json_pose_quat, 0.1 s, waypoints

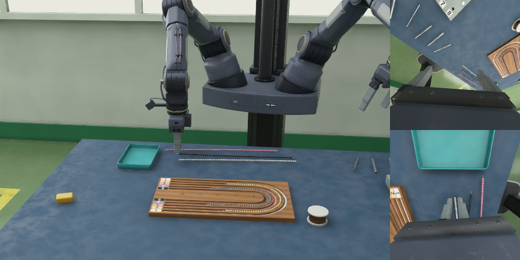R 586 -179 868, 1 0 -100, -96 -27 -1, 13. L 511 408 1046, -7 -36 -93, 82 -56 16, 110. Camera 1914 296 1494, -89 -28 -37, -30 96 -1
{"right": {"position": [0.586, -0.179, 0.868], "rotation": [0.001, -0.795, 0.606, -0.002], "gripper": 0.013}, "left": {"position": [0.511, 0.408, 1.046], "rotation": [0.148, 0.875, 0.447, -0.114], "gripper": 0.110}}

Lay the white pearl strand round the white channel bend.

{"right": {"position": [0.585, -0.178, 0.860], "rotation": [0.002, -0.795, 0.606, -0.006]}, "left": {"position": [0.511, 0.408, 1.045], "rotation": [0.145, 0.877, 0.444, -0.112]}}
